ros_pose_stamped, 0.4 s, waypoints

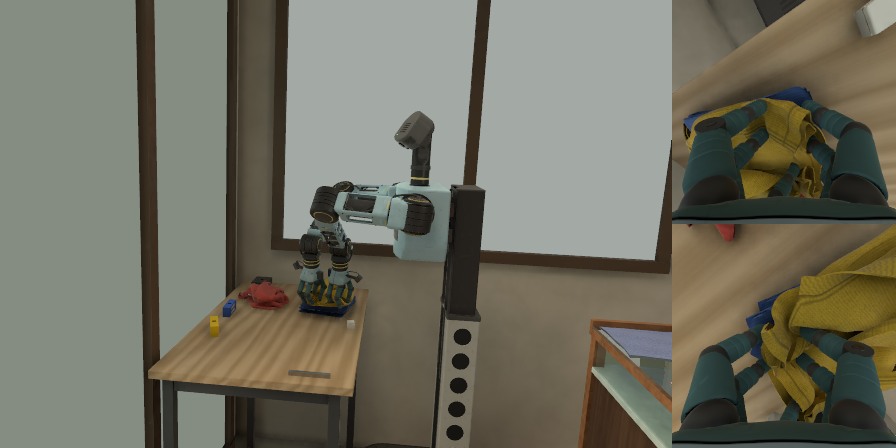R 418 -133 856, -2 -16 -99, -56 -81 14, 29, tips 19 -22 130, 19 24 130, -19 21 130, -19 -18 128. L 311 -116 857, -2 -16 -99, 46 88 -15, 35, tips 19 26 130, 19 -25 131, -19 -25 130, -19 23 130. Base. Camera 163 1735 1450, 9 -98 -16, -99 -10 4
right_pose: {position: {x: 0.4177, y: -0.1325, z: 0.8565}, orientation: {x: 0.952, y: -0.295, z: 0.015, w: 0.079}}
right_gripper: {position: 0.0294}
right_thumb: {thumb_x: 0.0189, thumb_y: -0.0217, thumb_z: 0.1297}
right_index: {index_x: 0.0186, index_y: 0.0239, index_z: 0.1296}
right_middle: {middle_x: -0.0186, middle_y: 0.0215, middle_z: 0.1296}
right_ring: {ring_x: -0.0186, ring_y: -0.0176, ring_z: 0.1281}
left_pose: {position: {x: 0.3105, y: -0.1160, z: 0.8575}, orientation: {x: 0.236, y: 0.968, z: -0.081, w: 0.010}}
left_gripper: {position: 0.0347}
left_thumb: {thumb_x: 0.0186, thumb_y: 0.0258, thumb_z: 0.1304}
left_index: {index_x: 0.0186, index_y: -0.0252, index_z: 0.1306}
left_middle: {middle_x: -0.0186, middle_y: -0.0252, middle_z: 0.1304}
left_ring: {ring_x: -0.0186, ring_y: 0.0233, ring_z: 0.1303}
base: {forward: 0.0000, left: 0.0000, turn_left: 0.000}

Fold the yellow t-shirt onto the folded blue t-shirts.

right_pose: {position: {x: 0.4201, y: -0.1095, z: 0.8671}, orientation: {x: 0.952, y: -0.304, z: 0.005, w: 0.033}}
right_gripper: {position: 0.0210}
right_thumb: {thumb_x: 0.0189, thumb_y: -0.0174, thumb_z: 0.1303}
right_index: {index_x: 0.0186, index_y: 0.0201, index_z: 0.1305}
right_middle: {middle_x: -0.0186, middle_y: 0.0176, middle_z: 0.1298}
right_ring: {ring_x: -0.0186, ring_y: -0.0147, ring_z: 0.1301}
left_pose: {position: {x: 0.3141, y: -0.0925, z: 0.8687}, orientation: {x: 0.241, y: 0.970, z: -0.032, w: 0.007}}
left_gripper: {position: 0.0168}
left_thumb: {thumb_x: 0.0186, thumb_y: 0.0174, thumb_z: 0.1302}
left_index: {index_x: 0.0186, index_y: -0.0158, index_z: 0.1297}
left_middle: {middle_x: -0.0186, middle_y: -0.0157, middle_z: 0.1295}
left_ring: {ring_x: -0.0186, ring_y: 0.0147, ring_z: 0.1295}
base: {forward: 0.0002, left: 0.0002, turn_left: 0.000}
